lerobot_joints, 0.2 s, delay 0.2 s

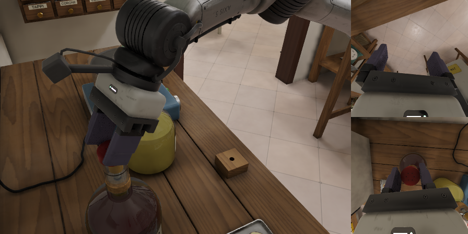R joints -62 145 42 43 -58 57 11, 744 -485 267, 50 -10 -86, -20 -98 0, 44. L joints 112 12 -83 78 -69 103 17, 519 -3 348, -1 -4 -100, -79 -61 3, 94. Torso joints 281. Camera 918 -219 555, -61 -50 -61, -63 78 0
{"right_j1.pos": -61.6, "right_j2.pos": 145.5, "right_j3.pos": 41.5, "right_j4.pos": 43.2, "right_j5.pos": -57.5, "right_j6.pos": 57.2, "right_j7.pos": 10.8, "right_grip.pos": 47, "left_j1.pos": 112.2, "left_j2.pos": 12.4, "left_j3.pos": -82.9, "left_j4.pos": 77.7, "left_j5.pos": -69.5, "left_j6.pos": 103.4, "left_j7.pos": 17.2, "left_grip.pos": 100, "t1.pos": 280.6}

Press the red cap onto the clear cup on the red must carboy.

{"right_j1.pos": -61.5, "right_j2.pos": 145.5, "right_j3.pos": 41.6, "right_j4.pos": 43.0, "right_j5.pos": -57.5, "right_j6.pos": 57.4, "right_j7.pos": 10.7, "right_grip.pos": 64, "left_j1.pos": 112.2, "left_j2.pos": 12.4, "left_j3.pos": -82.9, "left_j4.pos": 77.7, "left_j5.pos": -69.5, "left_j6.pos": 103.4, "left_j7.pos": 17.2, "left_grip.pos": 100, "t1.pos": 280.7}
